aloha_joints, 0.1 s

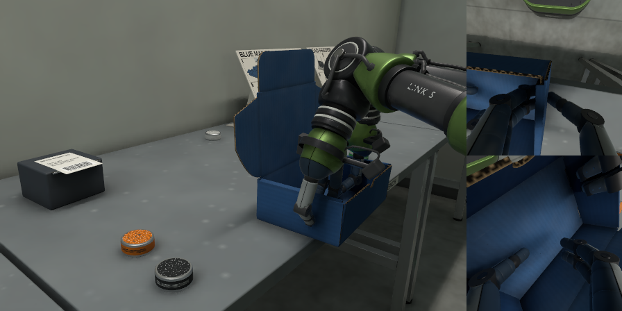R joints -11 10 88 -5 -102 -52, 548 -80 35, 26 49 -83, 39 74 55, 48, tips 0 -32 144, 12 33 146, -12 33 147. L joints -28 9 91 -33 -108 -66, 499 56 39, 15 -13 -98, -2 99 -13, 3, tips 0 11 142, 12 -10 144, -12 -9 145. Torso joints 628. Base. Camera 238 573 317, 61 -73 -30, -77 -64 1
[-0.488, 0.158, 1.584, -0.581, -1.879, -1.147, 0.03, 0.000, 0.011, 0.142, 0.012, -0.010, 0.144, -0.012, -0.009, 0.145, -0.189, 0.171, 1.544, -0.094, -1.779, -0.911, 0.38, 0.000, -0.032, 0.144, 0.012, 0.033, 0.146, -0.012, 0.033, 0.147, 0.628, 0.000, 0.000, 0.000]

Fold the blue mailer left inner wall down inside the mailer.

[-0.498, 0.169, 1.531, -0.596, -1.862, -1.115, 0.00, 0.000, -0.009, 0.132, 0.012, 0.008, 0.136, -0.012, 0.009, 0.135, -0.183, 0.164, 1.513, -0.081, -1.739, -0.914, 0.63, 0.000, -0.064, 0.144, 0.012, 0.033, 0.146, -0.012, 0.033, 0.147, 0.627, 0.000, 0.000, 0.000]
